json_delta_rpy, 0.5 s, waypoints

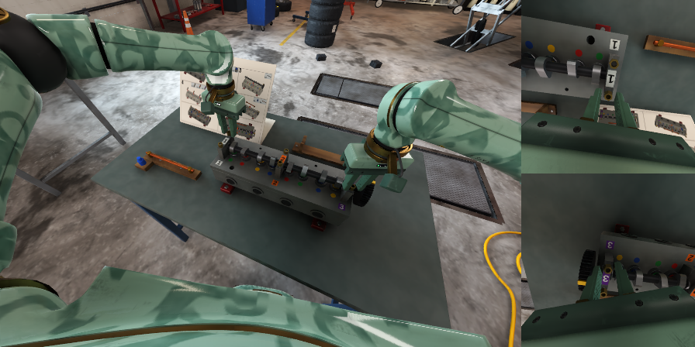R 397 -181 168, 0 0 -100, -13 99 0, 24. L 549 175 168, 0 1 -100, 33 94 1, 24. Base. Camera 134 11 530, 59 9 -80, 15 -99 0

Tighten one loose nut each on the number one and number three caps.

{"right": {"position": {"x": 0.2, "y": 0.0, "z": 0.3}, "rotation": {"roll": 0.1, "pitch": 0.1, "yaw": 66.4}}, "left": {"position": {"x": 0.4, "y": 0.0, "z": 0.7}, "rotation": {"roll": -0.4, "pitch": 0.1, "yaw": 66.5}}}
